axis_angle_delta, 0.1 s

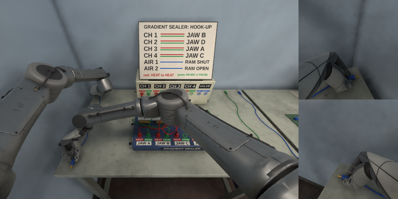R 378 344 17, -51 -3 -86, -2 100 -3, 2, tips 16 37 135, 17 63 137, 7 47 80, -11 43 71. L 864 359 15, 61 -2 -79, 0 -100 2, 4, tips 16 -36 134, 17 -66 135, 7 -47 80, -11 -44 71. Base. Head 0 41. Camera 141 2 584, 75 0 -66, 0 -100 0

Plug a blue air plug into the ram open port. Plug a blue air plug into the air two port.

right position: 0.0 -0.1 0.4; rotation: -0.95 0.04 0.31 0.1; gripper: 0.0; thumb: 0.4 3.0 -1.4; index: 0.6 -3.1 -1.6; middle: 0.0 0.0 -0.4; ring: 0.0 0.0 -0.3
left position: 0.0 -0.1 0.5; gripper: 0.0; thumb: 0.1 -0.4 0.0; index: 0.1 0.5 0.0; middle: 0.0 0.0 0.0; ring: 0.0 0.0 0.0
base: 0.0 0.0 0.0
